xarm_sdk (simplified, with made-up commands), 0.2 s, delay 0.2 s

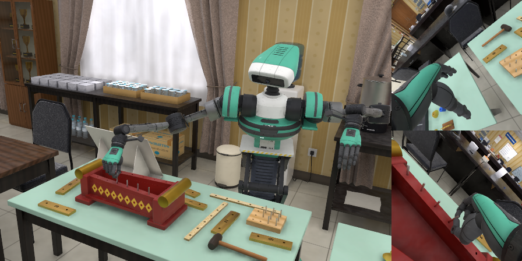R 523 -656 159, 7 1 -100, 100 -1 7, 0, tips 18 37 106, 19 53 108, 6 45 64, -10 42 57, -22 41 53. L 437 300 320, 0 0 -100, -97 24 0, 96, tips 15 12 123, 21 -106 124, 4 -106 125, -13 -107 122, -28 -104 102. Base. Camera 1902 -36 867, -94 -18 -30, -20 98 4
right.set_servo_cartesian([522.9, -655.9, 158.9, 175.8, -0.8, 89.5])
right.set_gripper_position(0)
right.move_thumb(17.6, 36.8, 106.0)
right.move_index(19.5, 53.2, 107.6)
right.move_middle(6.3, 44.7, 64.0)
right.move_ring(-9.9, 42.4, 57.4)
right.move_little(-21.7, 41.0, 52.5)
left.set_servo_cartesian([436.9, 300.4, 320.2, 179.8, 0.2, -104.1])
left.set_gripper_position(850)
left.move_thumb(15.1, 12.0, 123.1)
left.move_index(21.1, -105.7, 124.2)
left.move_middle(4.0, -106.2, 125.3)
left.move_ring(-12.5, -106.9, 121.5)
left.move_little(-28.1, -104.4, 102.2)
base.move(0.0, 0.0, 0.0)

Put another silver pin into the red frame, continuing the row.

right.set_servo_cartesian([523.2, -656.2, 153.4, 175.9, -0.8, 89.5])
right.move_thumb(18.2, 40.3, 104.7)
right.move_index(19.9, 50.0, 105.9)
right.move_ring(-10.0, 42.6, 57.1)
right.move_little(-21.4, 41.1, 52.5)
left.set_servo_cartesian([436.9, 300.5, 320.3, 179.8, 0.2, -104.1])
base.move(0.1, 0.1, 0.0)
